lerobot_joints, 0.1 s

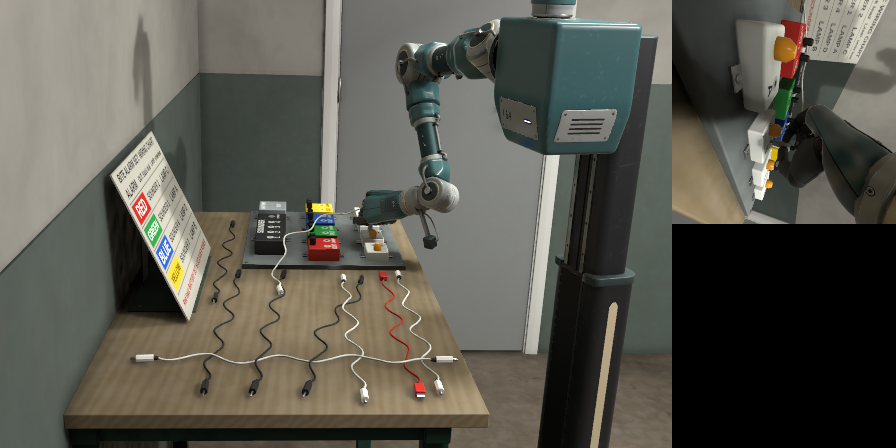R joints 38 82 -123 121 -31 -97 87, 205 -484 43, 0 -86 -51, 100 -3 4, 0, tips 18 36 106, 18 57 108, 6 45 64, -10 42 57, -22 41 52. Torso joints 805. Base. Camera 774 1262 591, -26 -92 -29, -97 26 3
{"j1.pos": 37.6, "j2.pos": 81.9, "j3.pos": -122.8, "j4.pos": 121.2, "j5.pos": -30.9, "j6.pos": -97.0, "j7.pos": 86.7, "grip.pos": 0, "thumb_x.pos": 17.6, "thumb_y.pos": 35.5, "thumb_z.pos": 106.1, "index_x.pos": 18.5, "index_y.pos": 56.5, "index_z.pos": 108.1, "middle_x.pos": 5.9, "middle_y.pos": 44.6, "middle_z.pos": 64.4, "ring_x.pos": -10.3, "ring_y.pos": 42.1, "ring_z.pos": 57.3, "little_x.pos": -21.6, "little_y.pos": 41.4, "little_z.pos": 52.0, "t1.pos": 805.3, "forward.pos": 0.0, "left.pos": 0.0, "turn_left.pos": 0.0}

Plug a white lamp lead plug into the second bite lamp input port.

{"j1.pos": 36.9, "j2.pos": 80.7, "j3.pos": -122.9, "j4.pos": 119.9, "j5.pos": -30.6, "j6.pos": -97.0, "j7.pos": 87.7, "grip.pos": 0, "thumb_x.pos": 21.9, "thumb_y.pos": 59.0, "thumb_z.pos": 90.3, "index_x.pos": 24.5, "index_y.pos": 34.3, "index_z.pos": 90.9, "middle_x.pos": 6.4, "middle_y.pos": 44.7, "middle_z.pos": 63.2, "ring_x.pos": -10.4, "ring_y.pos": 42.6, "ring_z.pos": 56.3, "little_x.pos": -21.5, "little_y.pos": 41.4, "little_z.pos": 51.2, "t1.pos": 804.8, "forward.pos": 0.0, "left.pos": 0.2, "turn_left.pos": 0.0}
